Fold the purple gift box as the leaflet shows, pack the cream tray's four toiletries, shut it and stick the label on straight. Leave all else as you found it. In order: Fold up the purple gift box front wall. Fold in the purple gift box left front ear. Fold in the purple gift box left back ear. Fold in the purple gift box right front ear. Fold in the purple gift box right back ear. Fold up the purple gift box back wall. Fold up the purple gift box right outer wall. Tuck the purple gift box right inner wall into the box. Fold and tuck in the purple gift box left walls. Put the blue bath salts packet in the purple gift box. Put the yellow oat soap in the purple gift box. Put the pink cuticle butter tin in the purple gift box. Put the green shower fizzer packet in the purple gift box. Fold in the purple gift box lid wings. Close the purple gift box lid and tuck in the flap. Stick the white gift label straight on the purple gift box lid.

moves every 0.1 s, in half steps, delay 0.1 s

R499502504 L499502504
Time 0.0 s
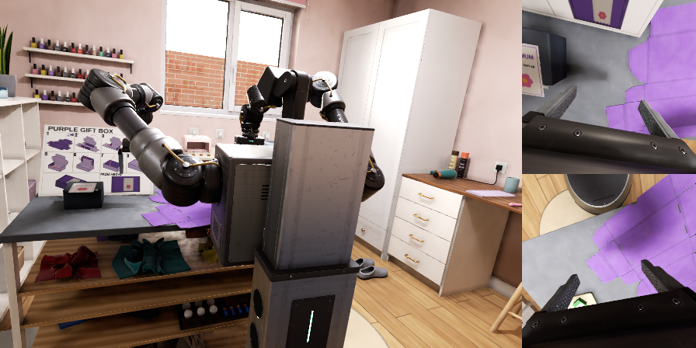C513 R490567550500600501405500470110e550488542 L387578537499600501595501531110e382506481

R497500503 L499500504
R497494503e517472487 L498494506e489478466
R499486504e517464487 L498484506e489470466
R499478504e517456487 L501476504e487462466
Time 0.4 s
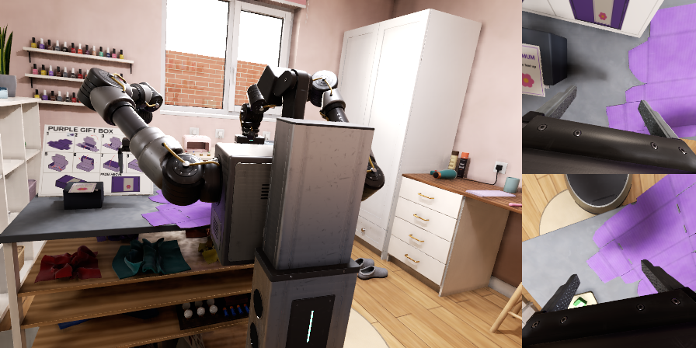C513 R490566550500600501405500470110e550487542 L387577537499600501595500531110e382506481

R499470504e517450489 L501470504e487454464
R497462503e517442487 L499462504e487446464
R497456503e518436485 L499454504e489442464
R499450504e519434481 L499448504e489440464
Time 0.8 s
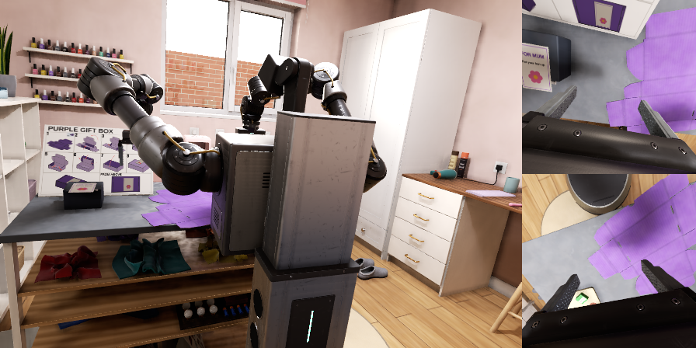C513 R490558551500600501405500470110e550480542 L387569537499600501595501531110e383499481

R499450504e519434483 L498450506e489440464
R499458502e517438487 L498458506e487444464
R497462503e517440487 L498464506e485446463
R497462503e517440487 L498462506e485446463
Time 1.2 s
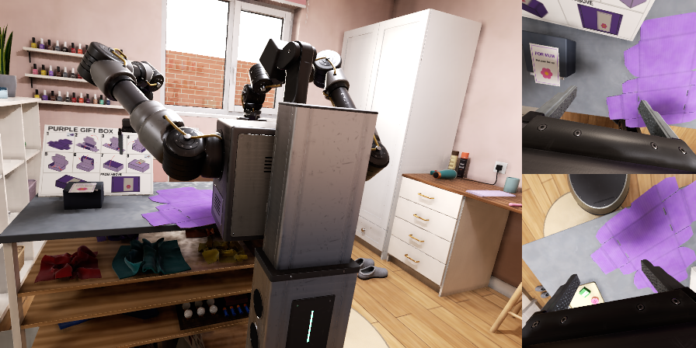C513 R490547550500600501404500471110e550468541 L387557537499600501595500531110e383487481

R497460503e518438485 L499460504e486446461
R499462504e519440488 L499460504e486446461
R499460504e519440488 L499460504e486446461
R497460503e519440488 L498460506e486446461
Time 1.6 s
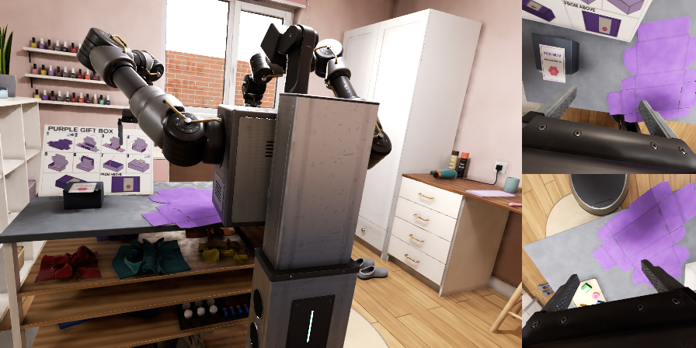C513 R490539550500600501404500471110e550461541 L387549537499600501595500531110e383480481

R497464503e519440488 L498462506e486446461
R497460503e520438486 L499460504e486444461
R497460503e520438486 L499460504e484446461
R497460503e519438488 L498460506e484446461
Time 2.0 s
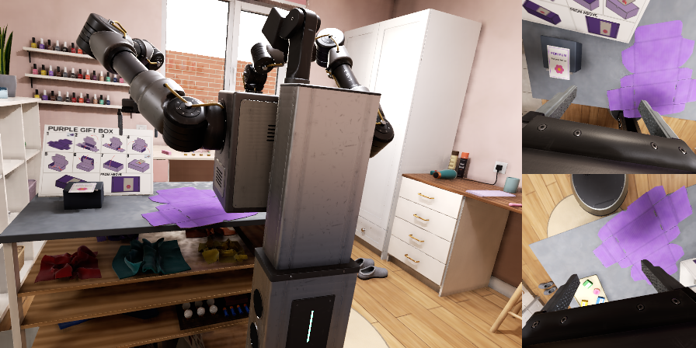C513 R490530550500600501404500471110e550452541 L387541537499600501595501531110e383471481

R499460504e519438488 L498460506e484444461
R498458506e520436486 L498458506e486442461
R496460505e520438486 L498458506e484444461
R497460503e520438486 L499458504e485444459
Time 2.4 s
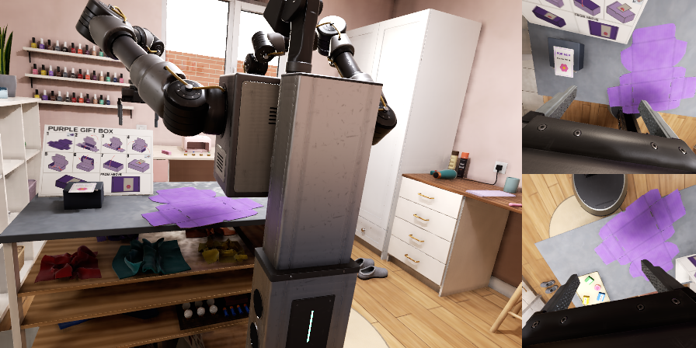C513 R490521551500600501404500471110e550443541 L387531537499600501595501531110e383462482

R497462503e521440488 L499462504e485446459
R497462503e522440486 L498462506e484446461
R497460503e520438486 L498460506e484446461
R496460505e520438486 L500460506e485444459
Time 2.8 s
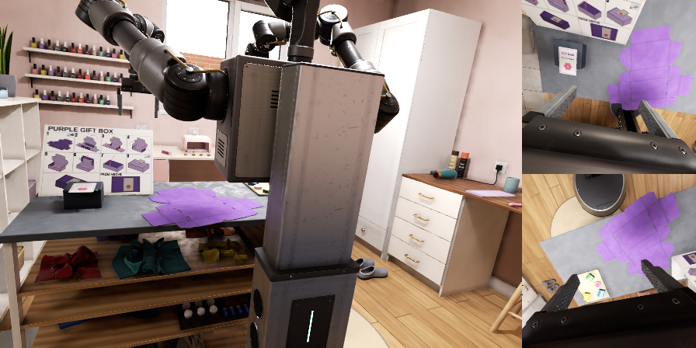C513 R490512550500600501404500471110e550434541 L387523537499600501595501531110e383453482

R499462504e521440488 L500462506e483446458
R499462504e522440486 L498462506e483446458
R497460503e522438486 L498460506e483446458
R496462505e520438486 L498460506e483446458
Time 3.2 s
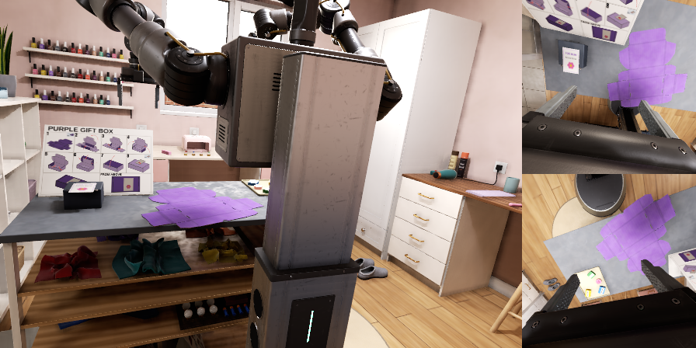C513 R490503550500600501404500471110e550425541 L387514537499600501595501531110e383444482

R496462505e522438486 L498460506e483446458
R497462503e522438486 L498460506e483444458
R497466503e520440490 L498466506e481448457
R497472503e522444493 L498472506e479452457
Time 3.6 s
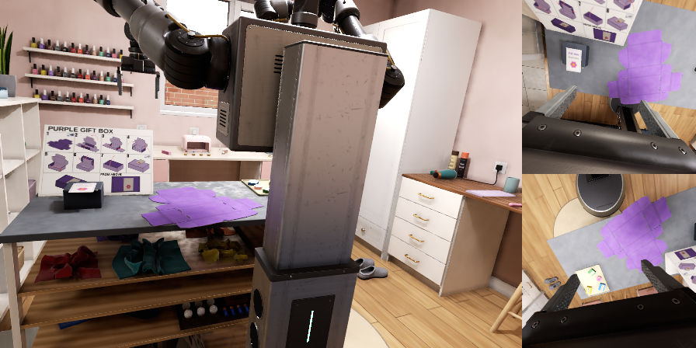C513 R490495550500600501404500471110e550417541 L387505537499600501595501531110e384436482

R496482505e522456491 L498482506e479462457
R496490505e521466488 L498490506e482472455
hold
hold
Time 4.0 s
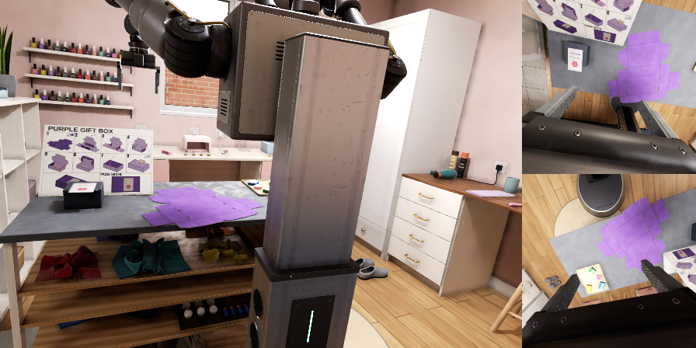C513 R490491550500600501405500470110e549411541 L387502537499600501595501531110e383430482

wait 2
B500500502
B500500512
B500500528
B500500545
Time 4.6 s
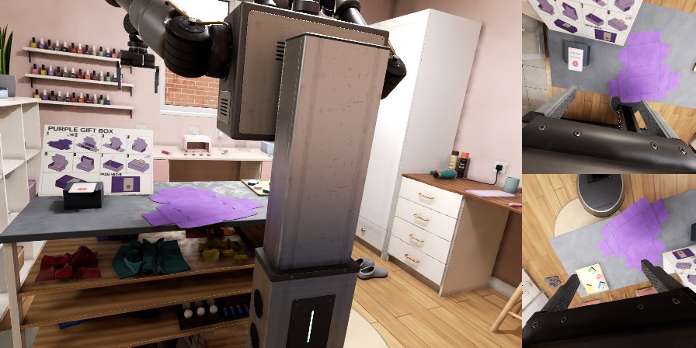C513 R489491550500600501405500469110e548411542 L386502535499600501595501532110e383430480

L492502499 B500500557
R490502499 B500500565
B500500568
B500500569
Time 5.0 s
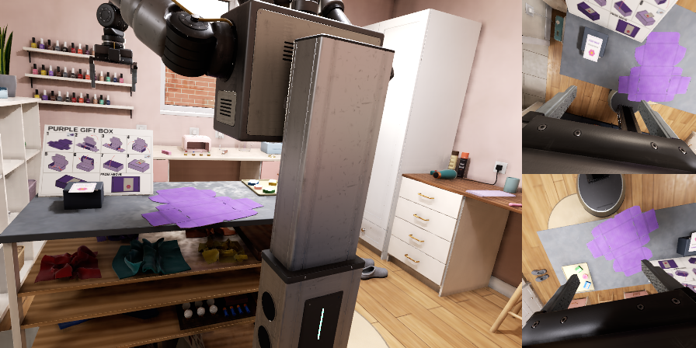C513 R471491544500600501411500454110e532411545 L372502512499600501588501547110e378430458

B500500564
B500500555
B500500542
R567488513 B499500526
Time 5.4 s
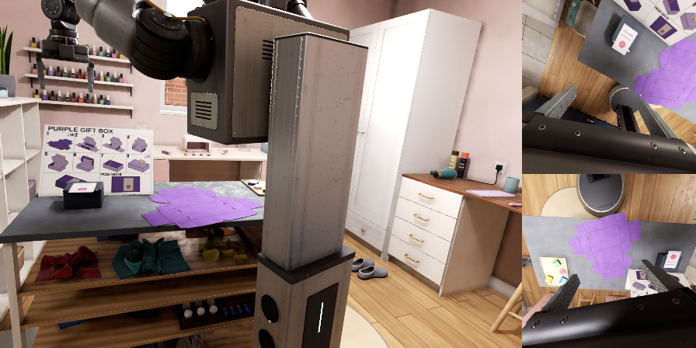C513 R444493531502600501422502438110e520409550 L353506482502600501577498563110e379427430

R557498524 L552482520
hold
R503508533
hold
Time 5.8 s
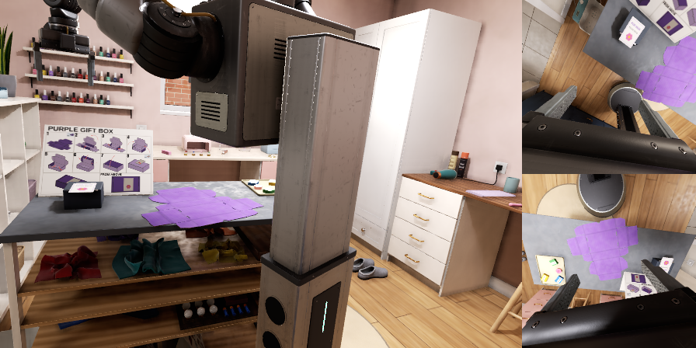C513 R451491528498600501425499434110e521409554 L362500475498600501575501566110e381425425

L472514484
hold
hold
hold
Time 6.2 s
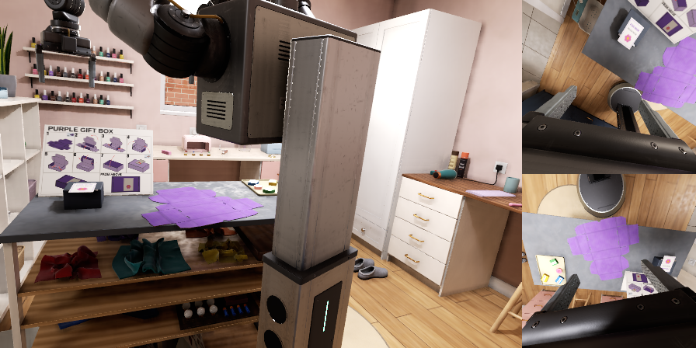C513 R448491528500600501425500434110e517409551 L359502475499600500575500567110e380426424

hold
R525504526
R521504507 L519496507 B500500500
R506516496496518499500 L524520498500508500500e477524443
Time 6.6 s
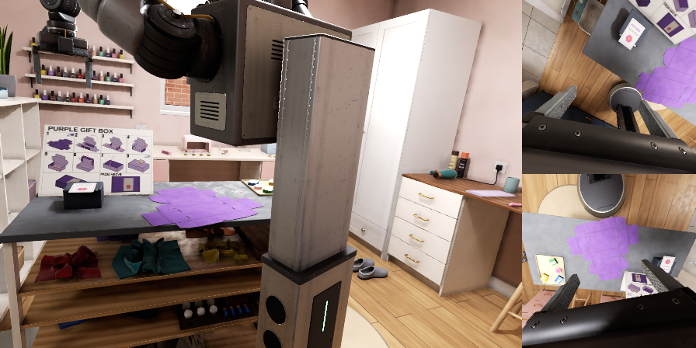C513 R448491530500600500425500434110e519409553 L359502477499600500575501566110e381426424

R492540493492544493500 L542556500501520498500e475532451
R488556504488562492500 L561576513501528498500e471540462
R495564520486568493500 L575576528498530499500
R511562529485570495500 L589570537498532499500
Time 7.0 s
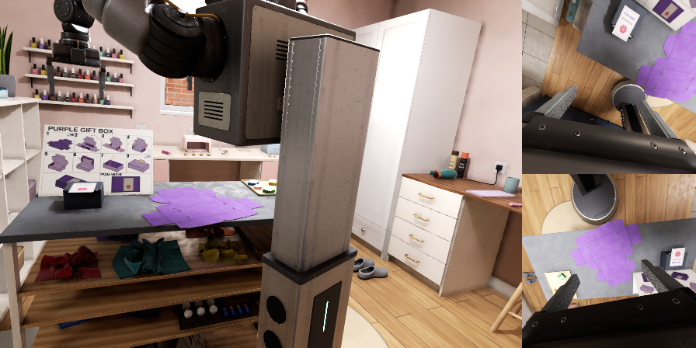C513 R448498528502600495410500457110e516416558 L368511476499600500582500557110e379428424

R518560527485570495500 L597566536498532499500
R514558515486568493500 L593566526500532500500
R502558507486568493500 L583570518500532500500e477544494
R495560509486570493500 L576574518500530500500e479544499
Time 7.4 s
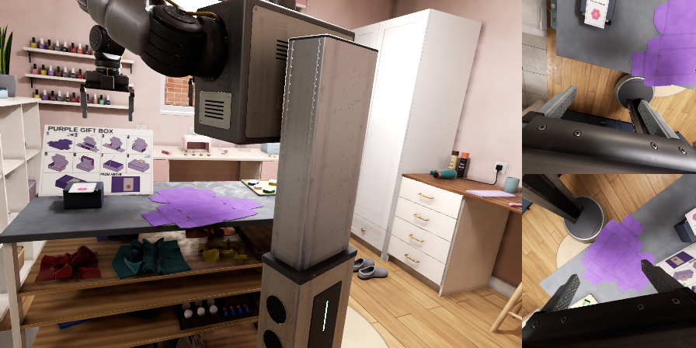C513 R450511533501598483400503507110e516429569 L387525483499600499593502536110e378434435

R497562516486570493500 L577574523499530497497e481550506
R503562522486568493500 L583572529498532499500e481554510
R507560522486568493500 L585570530498532499489e485554514
R506560519486568493500 L586570526500530500500
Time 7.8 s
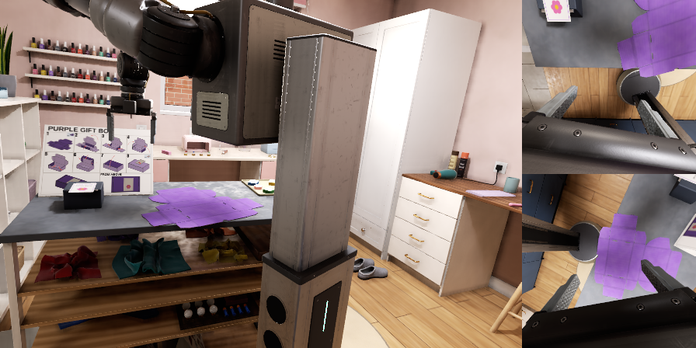C513 R449523534496596473417512554110e519444578 L404541486499600499599501513107e381442451

R501558515486570493500 L584572521500530500486
R497560514486568491500 L579574521500532500500
R498560516485568488500 L576572525498532499482
R500560519485568488500 L581574524498532499500
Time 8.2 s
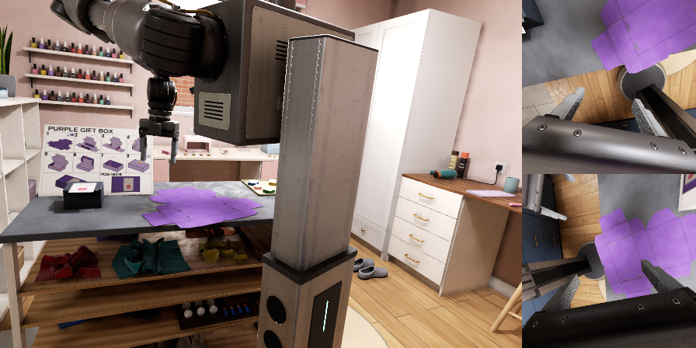C513 R450535537487594468455523586110e524458584 L422556491498600499600502490085e388454469

R502558520485568488497 L582574525498530499480e503564520
R504558518484566486500 L582572525500530500500e512560521
R502558518484566486496 L581572524500532500481
R501558515483566483500 L579572523500532500500
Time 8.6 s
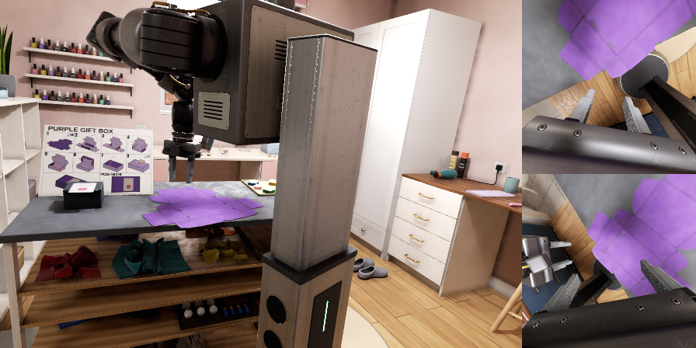C513 R449548540479591466505536593107e529471588 L439572495498600498595501468051e401468485

R501558515483566483500e455538484 L579574523500530500480
R500556517481564483500 L581574524500530500500
R502556518481564481497 L580574526500532500480e516578502
R504556518479564480500 L578574525500532500500e508594490
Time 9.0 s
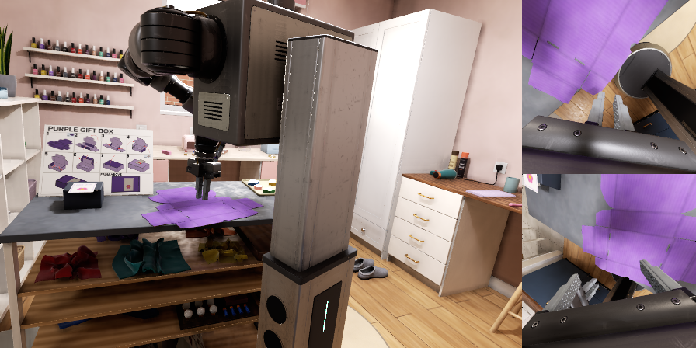C513 R449559543474590465551544574106e532482588 L456587500498600498585501447017e417483495

R502556518479566480500 L576572525500530500500e506598483
R501558515479566480500 L557556518500522500500e495574479
R501558515481564481496 L530530512500512500500
R502558518479564480500 L510514508
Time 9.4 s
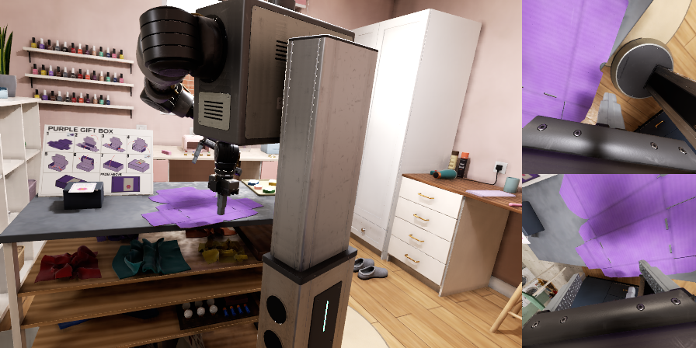C513 R450572546470589466587540527099e535495587 L472600504498600497572500430000e430503497

R500556517479564480500 L502508505
R501556515479564480500
R501558515481564481497
R502558518479564480500
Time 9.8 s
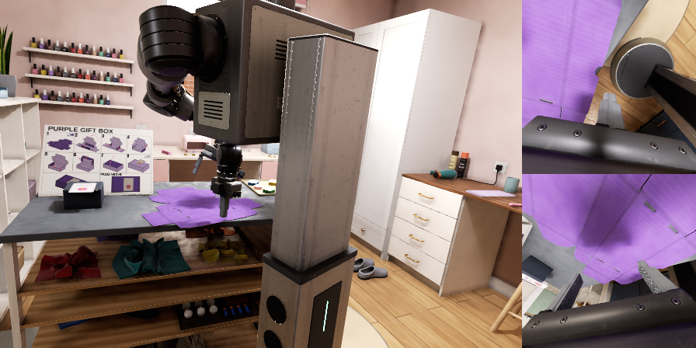C513 R450584549467589468594527478096e537505585 L473601504498600497571500429000e431503497

R502558518479564480500
R503556516481562481500
R504554514481560481500
R502542511486546486500e454522480
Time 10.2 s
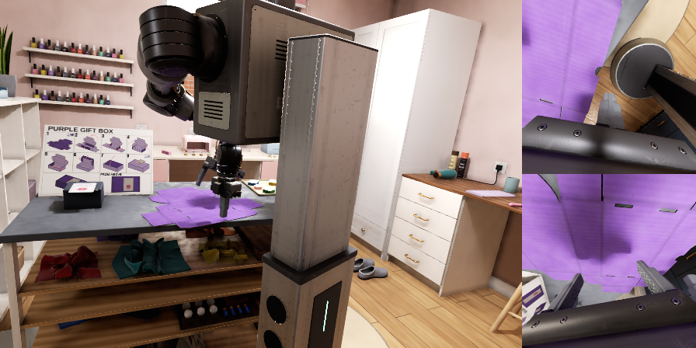C513 R450595552466589471575507435096e537515581 L473601504498600498571500430000e430503497

R502524507494524494497
R501510504499508497497
R501506503498502499497
hold
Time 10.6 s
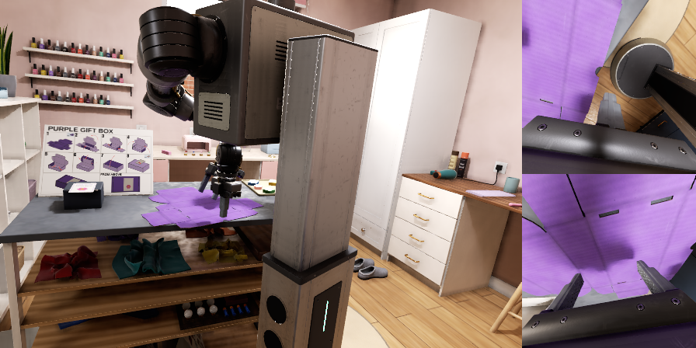C513 R450599553465590472563500423093e537516581 L473601504498600498571500430000e430503497

hold
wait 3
L500508506
R501508504 L501510509
hold
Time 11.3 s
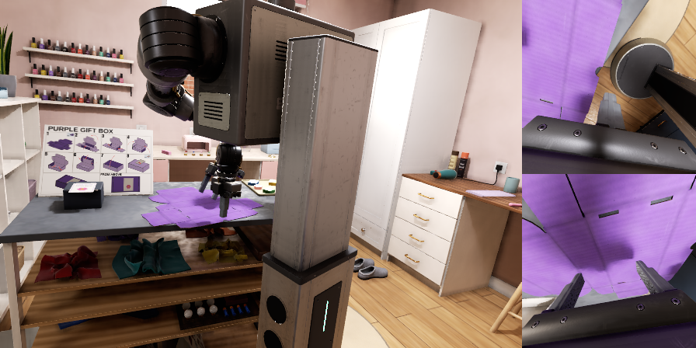C513 R450599553465589472563500423093e537516581 L473601504498600498571500430000e430503497

hold
hold
R496532501 L488530509
R491556501 L479550512e430544457
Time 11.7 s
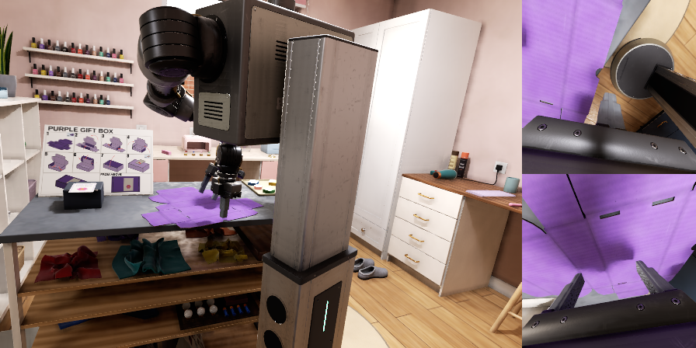C513 R450599554465589472564500423093e537516581 L473602504498600498571500430000e431503497

R493554502 L482548509e432544457
R495532502 L491532507
R501524503 L497518509502502501500
R504526501 L496510511
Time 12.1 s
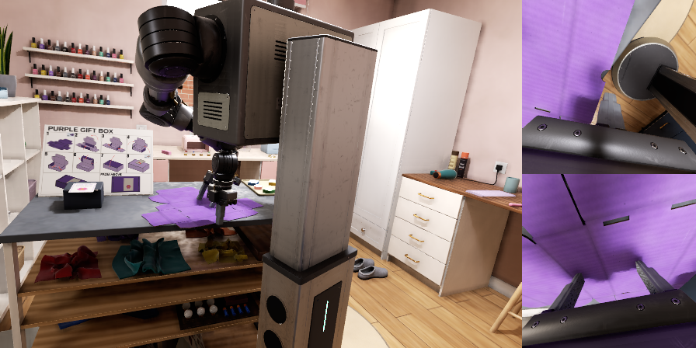C513 R448608554465589471564500423093e534521578 L470610506498600498571500429000e429511493

L493508514
L490508516500500500500
L491504514507500492500
R504526501 L494502511517500483500
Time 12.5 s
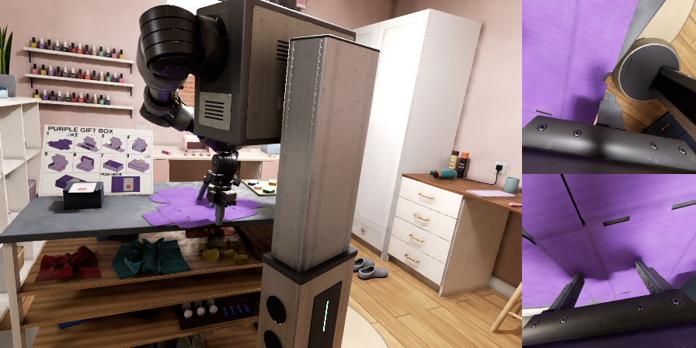C513 R448608554465589471564500423093e533521578 L469610507498600498570500429000e429511493

L494498511520500479500
L494498511522500478500
L494496511522500478500
L494494511519500481500
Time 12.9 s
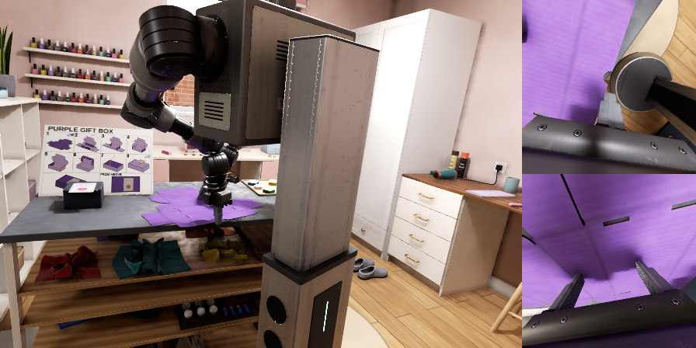C513 R448608554465589471563500423093e534521578 L469609507512599512570500429000e415513486

L494494511511512487500
L494494511504526495500
L492490512502526501500e445470470
L491484514502520501500
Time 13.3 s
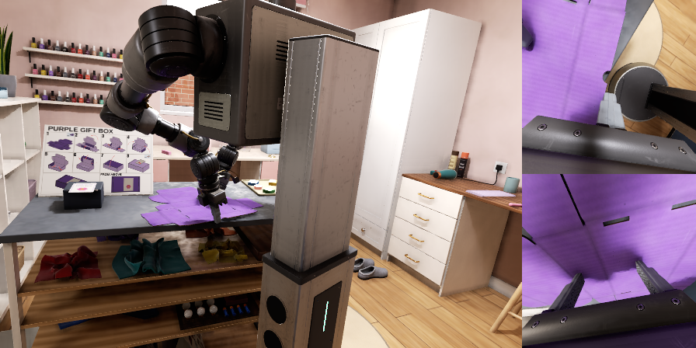C513 R448608554465589471563500422093e534521578 L468607507523595518563500422000e406513480

L487476519500512500500
L484470526
L474466538
L466470549
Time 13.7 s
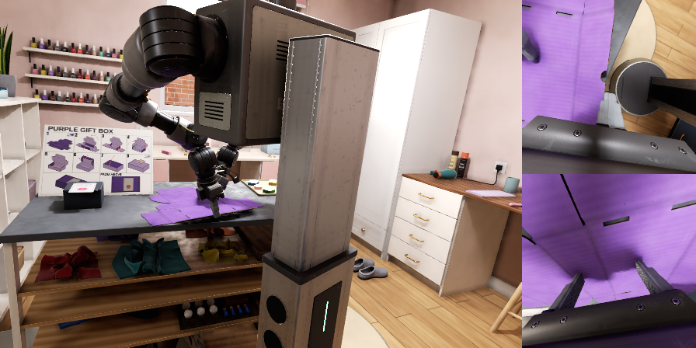C513 R448608554464589471563500422093e534521578 L467602508525595516555499417000e405507481

L454482564
L447498573
L447522573e455490465
L456532559
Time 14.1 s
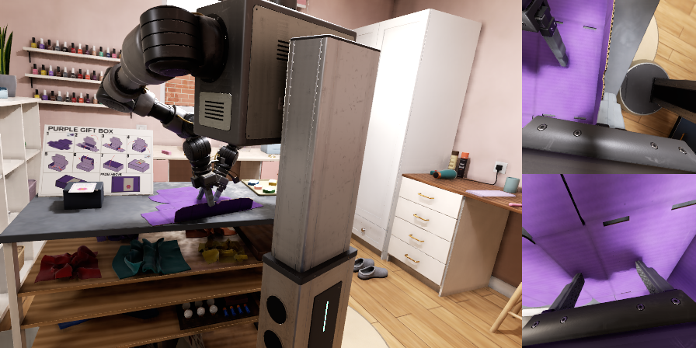C513 R448608554464589472563500422093e533521577 L459596518525595516555499417000e403501482

L472524539
L488514517
L495508509501500503500
hold
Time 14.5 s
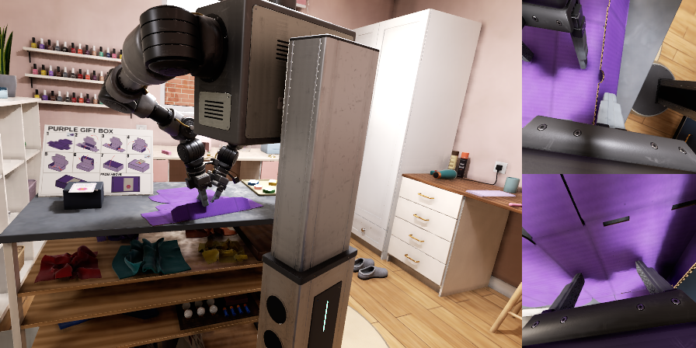C513 R448608554464589471563500422093e533521577 L454599524525595516555499417000e404502483

hold
L502482484
L505458455
L500450432
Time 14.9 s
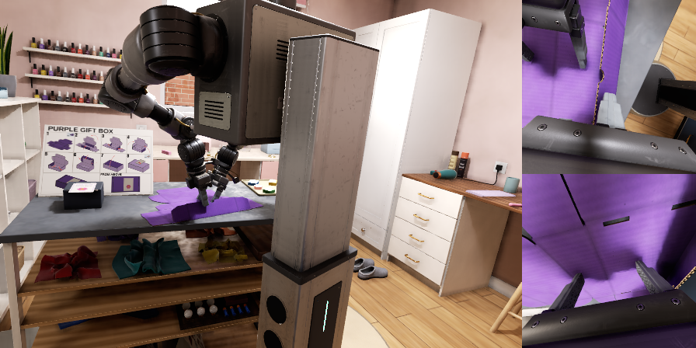C513 R448608554464589471563500422093e534521577 L455598523525595516555500417000e403501482

L494458420499500502528e410466424
L484480412497494508500e418476425
L477502407495490513540e430490429
L474518412495488515540e441504433
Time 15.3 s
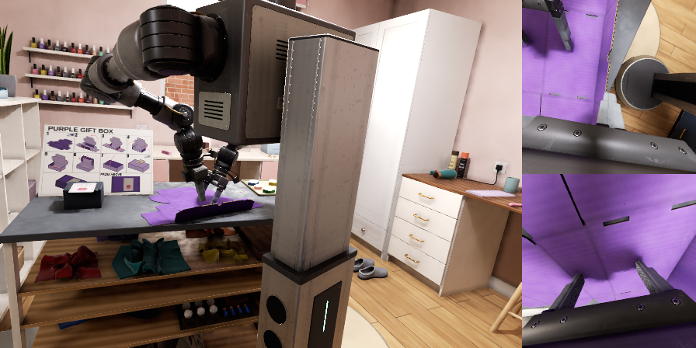C513 R448608554464589471563500422093e534521577 L453589505522596517557502418000e395494477

L474526423495488515540
L481522451496490511533
L490512480
L498506499497500503500
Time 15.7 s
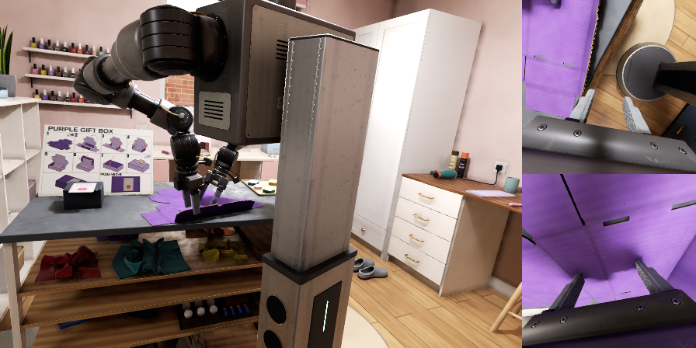C513 R448608554464589471563500422093e534521577 L448592489510598517563507423058e393496475

L501504504497500501500
L500504506
hold
L501504504
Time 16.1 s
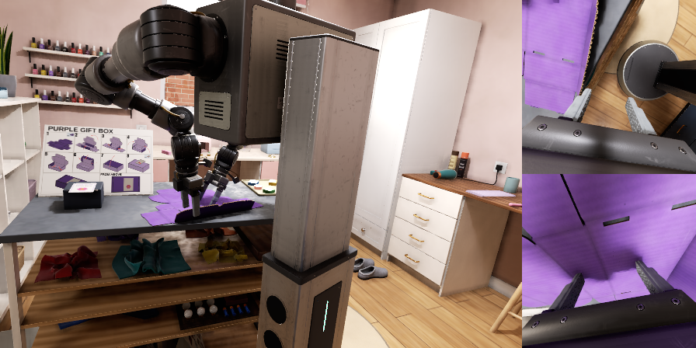C513 R448608554464589471563500422093e534521577 L448592488509598516564507423062e393496475

hold
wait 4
L500502506
hold
hold
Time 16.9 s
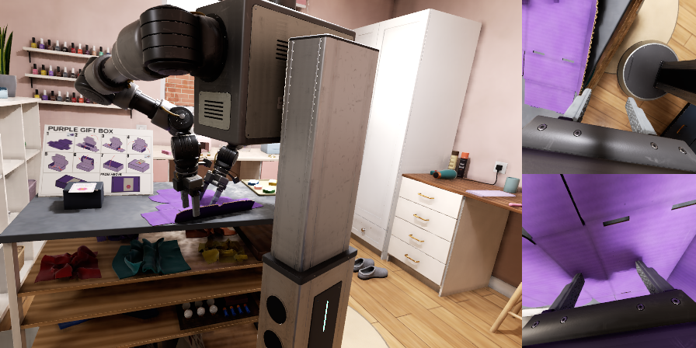C513 R448608554464589471563500422093e534521577 L448592488509598516564507423062e393496475

hold
L492540510498502499500
L481572517498504499500
L469562529
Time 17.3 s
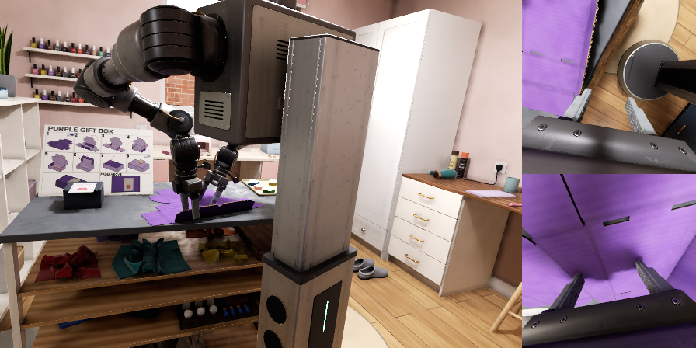C513 R448608554464589471563500422093e533521577 L447597489509598516563506423062e393498474

L463528546e445502434
L469510559e455486452
L479506565e463488461
L498506567e478492478
